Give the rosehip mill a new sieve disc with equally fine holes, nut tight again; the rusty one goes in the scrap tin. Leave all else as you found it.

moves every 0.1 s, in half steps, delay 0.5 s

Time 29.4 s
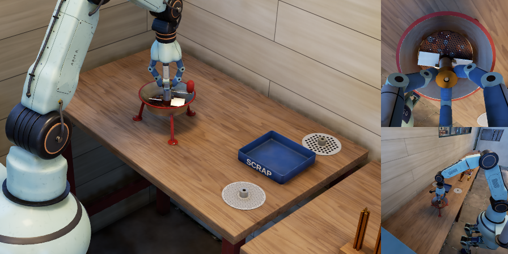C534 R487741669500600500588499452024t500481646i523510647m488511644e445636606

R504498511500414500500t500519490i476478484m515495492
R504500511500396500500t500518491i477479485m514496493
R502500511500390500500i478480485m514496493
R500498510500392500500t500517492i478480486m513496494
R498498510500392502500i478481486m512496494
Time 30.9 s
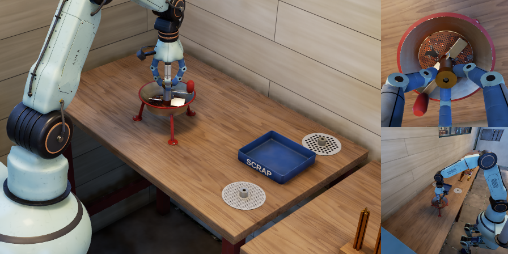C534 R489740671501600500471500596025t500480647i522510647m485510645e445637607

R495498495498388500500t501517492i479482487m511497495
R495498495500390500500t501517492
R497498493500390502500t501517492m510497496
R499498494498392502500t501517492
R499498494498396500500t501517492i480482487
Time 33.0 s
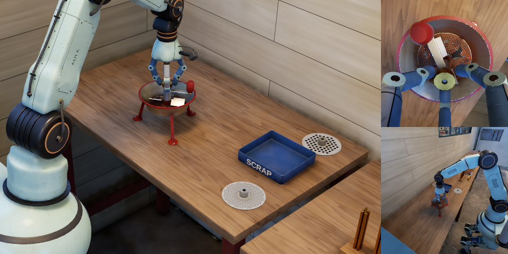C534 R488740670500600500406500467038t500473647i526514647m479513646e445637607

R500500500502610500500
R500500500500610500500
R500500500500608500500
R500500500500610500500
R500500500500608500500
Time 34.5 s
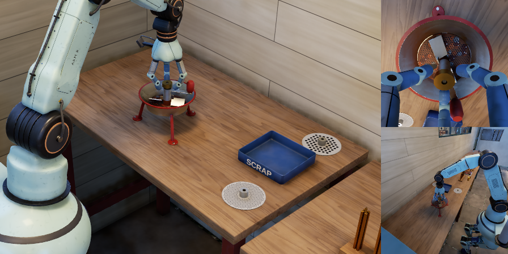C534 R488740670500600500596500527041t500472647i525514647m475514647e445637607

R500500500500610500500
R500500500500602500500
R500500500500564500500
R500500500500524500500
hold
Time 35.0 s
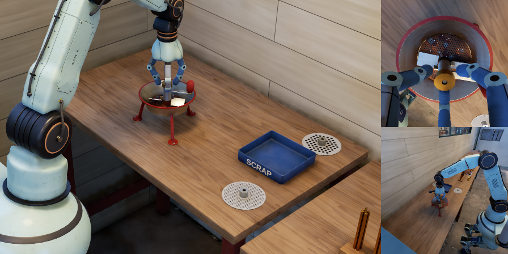C534 R488740670500600500573500431041t500472647i525514647m475514647e445637607

hold
Rt500505500i495497500m504498500
hold
Rt500505500i495497500m504498500
Rt500505500i495497500m504498500
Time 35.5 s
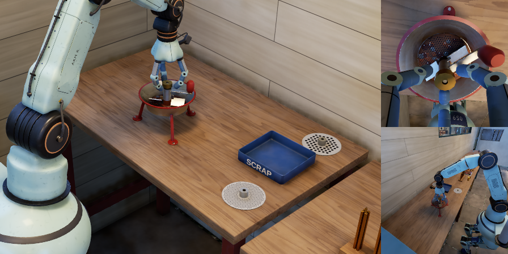C534 R488740670500600500531500405041t500472647i525514647m475514647e445637607

Rt500505500i495497500m504498500
Rt500501500i499499499m504498500
Rt500504498i494496497m505497498
Rt500510495i486492493m512493494
Rt500515493i480489489m517490490
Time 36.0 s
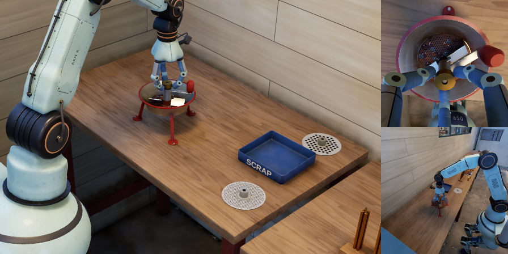C534 R488740670500600500531500405029t500478647i519511648m480512647e445637607

Rt500512495i484491492m514492493
R500500500500494500500
R500500500500468500500
R500498500500438500500
R500498500500412500500
R498500500500392500500
R498498500500384500500t500513494i484489491m517493491
R500498500500382502500t500514494i482488490m519492491
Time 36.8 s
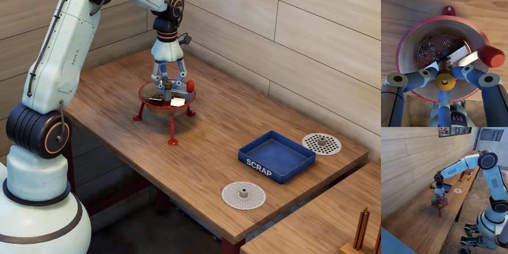C534 R488740670500600500536500407026t500479646i518511647m481510646e445637607

R500498500500382502500t500516493i481486488m521491489
R500498500500384500500
R500498500500384500500
R500498500498382500500
R500498500498380500500
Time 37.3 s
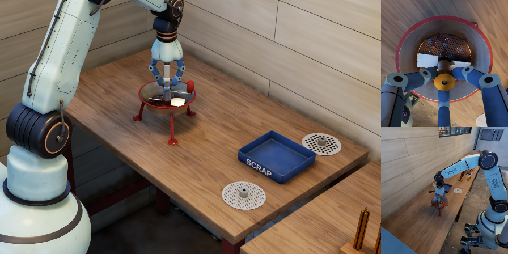C534 R488740670500600500596500473026t500479646i518511647m481510646e445637607

R500498500500382500500
R500498500500384500500
R500498502500382500500
R500498502500380500500
R500498502498384500500
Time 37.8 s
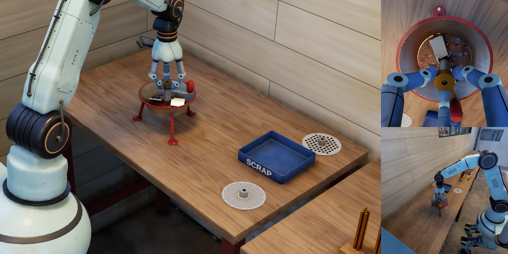C534 R488740670500600500567500574026t500479646i517511646m481510646e445637607

R500498502498384500500
R500498502500384502500
R500498502500384502500
R500498502500384500500
R500496502500382500500
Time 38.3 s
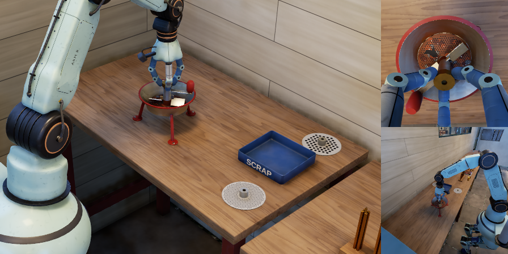C534 R488740670500600500454500589025t500479646i518510646m481510646e445636607

R500496502500382500500
R500498502500382500500
R500496502500388500500
R500496502500432500500
R500498500500476500500
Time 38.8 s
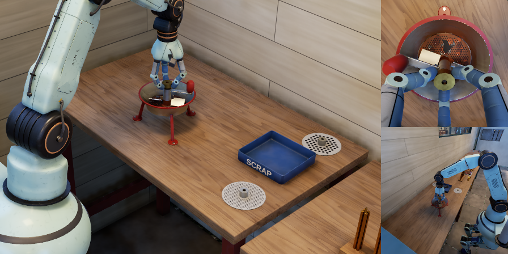C534 R488740670500600500401500510025t500479647i518510646m482510646e445637607

hold
Rt500513494i484488491m517492491
Rt500511495i487490493m514494493
hold
R498496500
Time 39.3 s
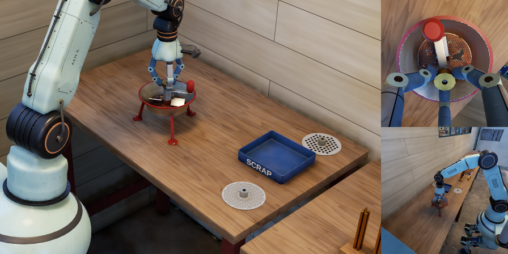C534 R488740670500600500428500431025t500480646i518510646m482511646e445637607

Ri486490493
R498496500t500512494i485490492m515493492
Rt500514493i483489490m517492491
Rt500516493i481488489m518491490
Rt500516492i480487488m519490489
Rt500508496i490493495m510495495
R498496500500502500500t500499500i500500501m500500501
R500498500500514500500t500498500i502501500m498501500
R500498502500532500500t500496500i503502500m496502500
R500500500500556500500t500495500i505503499m495503500
R500500500500584500500t500495500i504504499
R500500500500604500500t500497500i503503499
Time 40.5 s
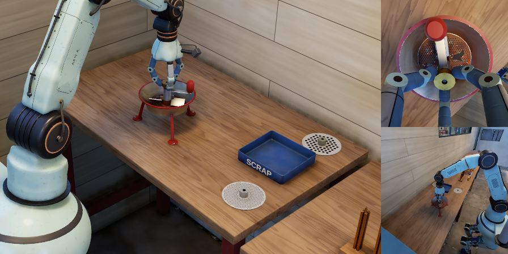C534 R488740670500600500427500431027t500478646i519510647m482511646e445636607

R500500500500610500500t500499500i501501500
R500500500500610498500
R500500500500610498500
R500500500502610500500i499500500
R500500500502610500500
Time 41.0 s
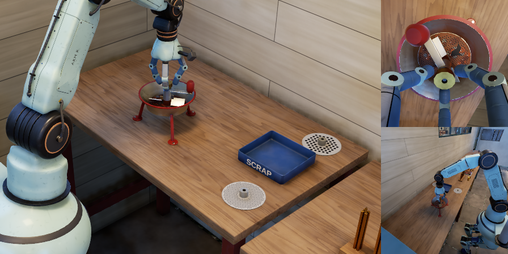C534 R488740670500600500403500476039t500472647i524514647m477514647e445636607

R500500500500610500500
R500500500500610500500
R500500500500610500500
R500500500500608500500
R500500500500608500500
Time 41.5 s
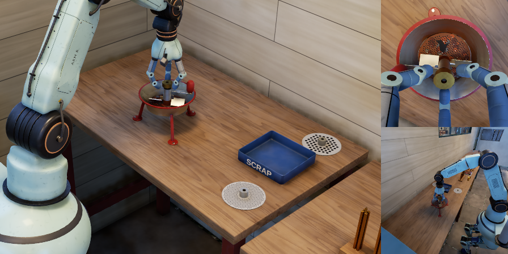C534 R488740670500600501430500571040t500472647i525514647m476514647e445636606

R500500500502608500500
R500500500502610500500
R500500500500610500500
R500500500500610500500
R500500500500610498500
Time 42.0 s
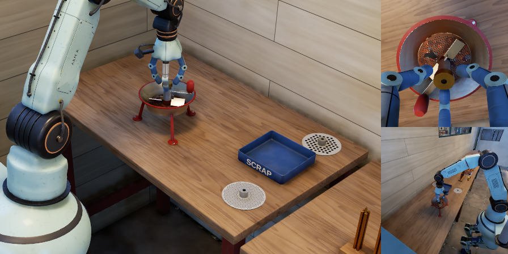C534 R488740670500600500536500593040t500472647i524514647m476514647e445636607

R500500500500610498500
R500500500500610500500
R500500500502608500500
R500500500502610500500
R500500500500608500500
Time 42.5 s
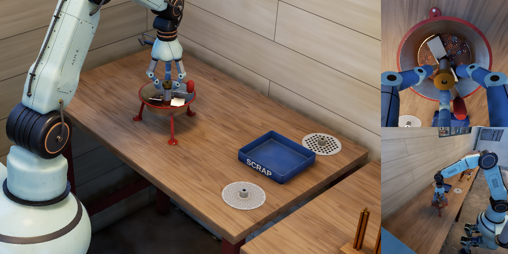C534 R488740670500600500596500527040t500472647i524514647m476514647e445636607

R500500500500610500500
R500500500500584498500
R500500500500542500500
hold
hold
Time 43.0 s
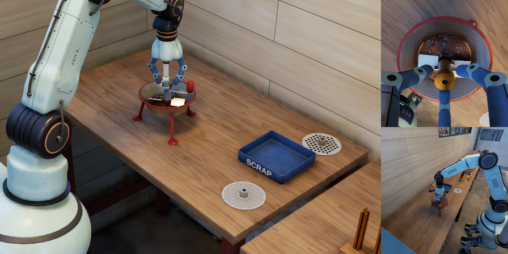C534 R488740670500600500565500424040t500472647i524514647m476514647e445636607

hold
hold
hold
R500502500
hold
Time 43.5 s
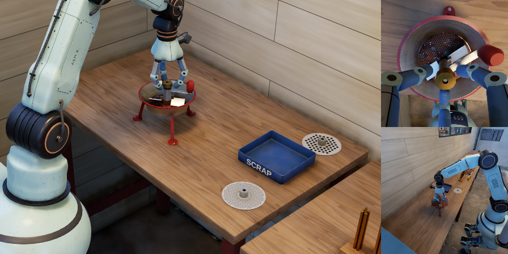C534 R488740671500600500531500405040t500472647i524514647m476514647e445636607

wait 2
Rt500505500i496497500m504497500
hold
Rt500505500i496497500m504497500
Rt500505500i496497500m505497500
Rt500505500i495498500m505497500
Rt500505500i499500500m501500500
Rt500503499i495497498m505497498
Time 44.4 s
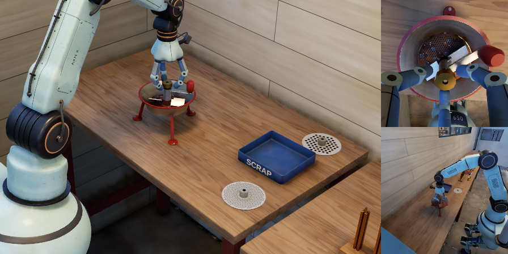C534 R488740671500600500532500405036t500474647i523513647m477513647e445637607

Rt500509495i487493493m513493493
Rt500514492i480488488m520488488
Rt500516492i479488488m521487488
R500500500500484500500t500515493m521488488
R500498500500454500500
R500498498500424500500
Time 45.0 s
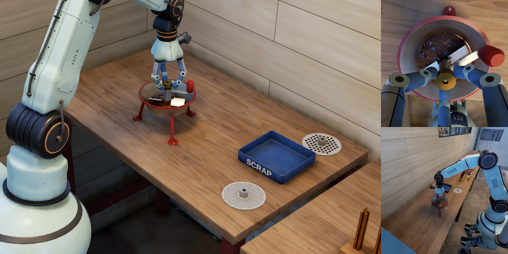C534 R488740671500600500532500405027t500480647i519511647m481511647e445637607

R500498500500400500500
R500498500500386500500
R500498500500384500500
R500498500500382500500
R500498500498384500500
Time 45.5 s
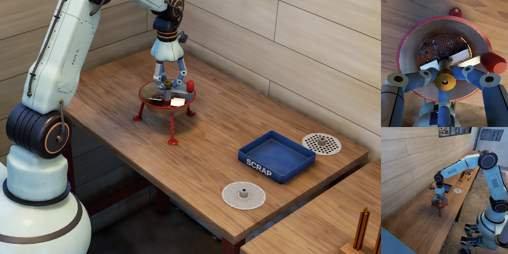C534 R488740670500600500560500420025t500480646i518511646m481510646e445637607

R500498500498382500500i481488489m522490488
R500498500500382500500
R500498500500382502500
R500498502500382502500
R500498502500382500500
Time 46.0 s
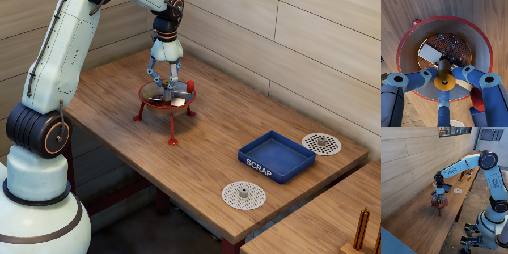C534 R488740670500600500599500516025t500480646i518511646m481509646e445636607

R500498502500384500500i482487490m522491489
R500498502498382500500
R500498502498382500500
R498498502500382500500
R498498502500382502500
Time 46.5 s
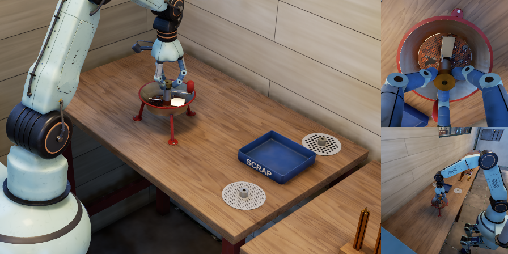C534 R488740670500600500519500598025t500480646i518511646m481509646e445636606

R498498502500382500500
R498498500500384500500
R498498500498382500500
R498498500498382500500
R498496500500382500500
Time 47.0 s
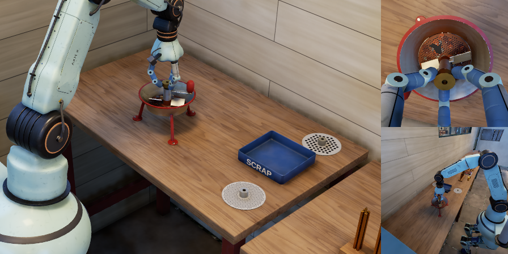C534 R488740670500600500428500569025t500480646i518510646m482510646e445636607

R498496500500382502500
R498498500500408500500
R498498500500456500500
Ri480489489
hold
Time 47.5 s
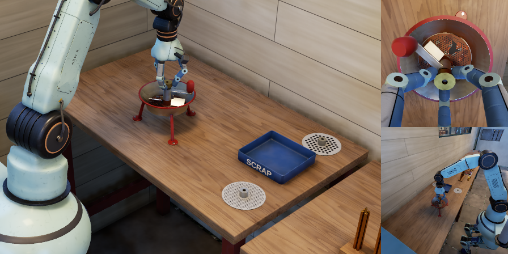C534 R488740670500600500406501467025t500480646i519510646m482510646e445636606

R500498500500500500500
hold
hold
hold
hold
R498496500
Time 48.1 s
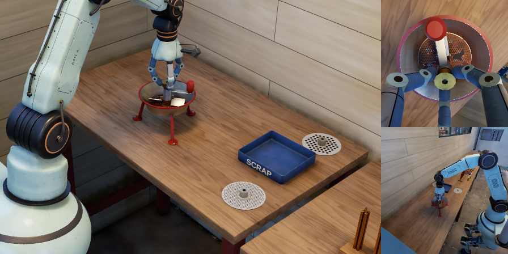C534 R488740670500600500427500432025t500480646i519510646m483510646e445636607

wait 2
R498496500500502500500t500508496i489495495m510495495
R500498500500506500500t500499500i499500500m501500500
R500498500500522500500t500498500i502501500m498501500
R498498498500542500500t500496500i503502500m497502500
R500498500500572500500t500494500i504504500m494503500
R500500500500596500500t500494500
R500502500500606498500t500496500
R500500500500610498500t500499500
R500500500502610500500
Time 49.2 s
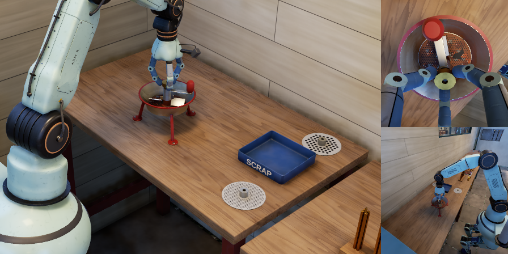C534 R488740670500600500420500441030t500477647i521510647m481512647e445636606

R500500500502610500500
R500500500500610500500i499500500
R500500500500608500500
R500500500500610500500
R500500500500608500500
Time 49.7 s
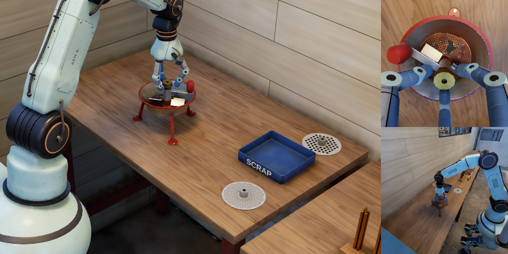C534 R488739670501600500404501528041t500471647i525514647m476514647e445636606

R500500500500608500500
R500500500502610500500
R500500500502610498500
R500500500500610498500
R500500500500610500500
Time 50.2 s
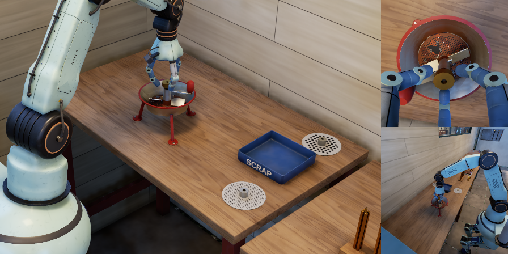C534 R488739670500600500475500597040t500472647i524514647m475514647e445636607

R500500500502610500500
R500500500502608500500
R500500500500608500500
R500500500500608500500
R500500500500610500500
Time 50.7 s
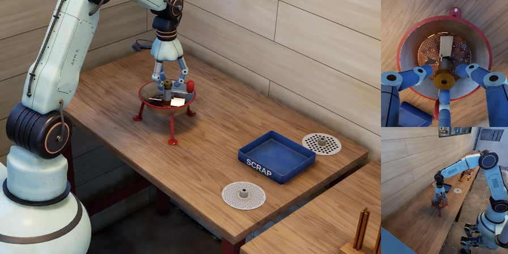C534 R488740670501600500571500570040t500472647i524514647m475514647e445636607

R500500500500610498500
R500500500500608498500
R500500500502608500500
R500500500502602500500
R500500500500564500500
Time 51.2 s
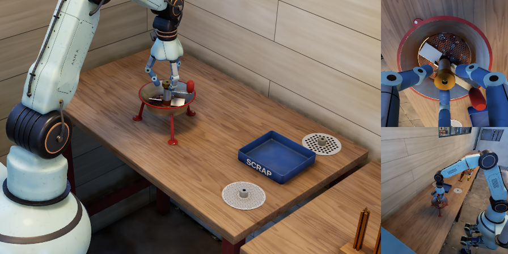C534 R488740670500600500597500476040t500472647i524514647m475514647e445636607

R500500500500524500500
hold
hold
hold
hold
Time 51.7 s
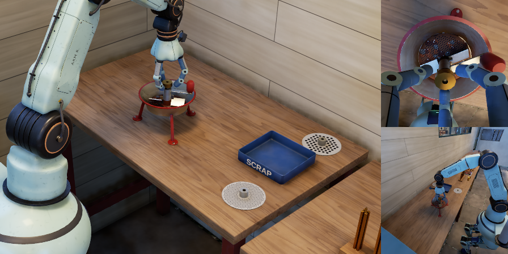C534 R488740670500600500533500406040t500472647i524514647m475514647e445636607

hold
hold
R500502500
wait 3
Rt500505500i495497500m505497500
hold
Rt500505500i495497500
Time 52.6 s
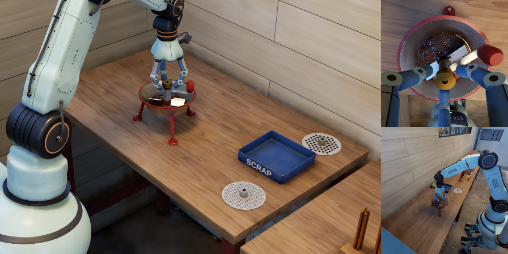C534 R488740670500600500531500405040t500472647i524514647m475514647e445636607

Rt500505500i495497500m505497500
Rt500505500i499499499m505497500
Rt500505500m502498500
Rt500503498i493496497m506497497
R500500500t500509496i484491493m513493493
Rt500511494i482490491m516491491
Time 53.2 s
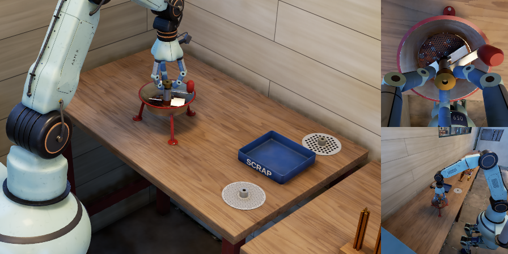C534 R488740670500600500531500405029t500477647i520511647m480512647e445636607

Ri483491492m515491492
R500498500500482500500i484491492
R500498500498454500500
R500498500498424500500m515492492
R500498500500400500500
R500498500500386500500t500511495i484490492m517492492
R500498500500384500500t500513494i482489490m519491490
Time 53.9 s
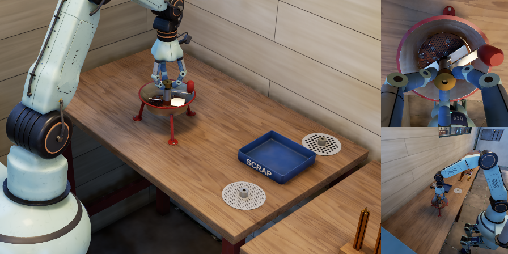C534 R488740670500600500537500407025t500480646i518511647m482510647e445636607

R500498500500384502500t500515493i480488489m521490489
R500498500500384502500i480487488m522490488
R500498500498382500500
R500498500498384500500
R500498500500382502500
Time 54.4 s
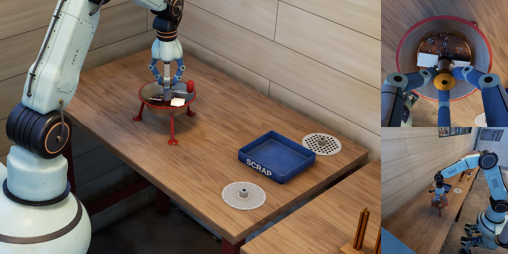C534 R488740670501600500599499483025t500480646i518511647m482510647e445636607

R500498500500382502500
R500498500500382500500
R498498500498382500500
R500496500498380500500
R500498500498382500500
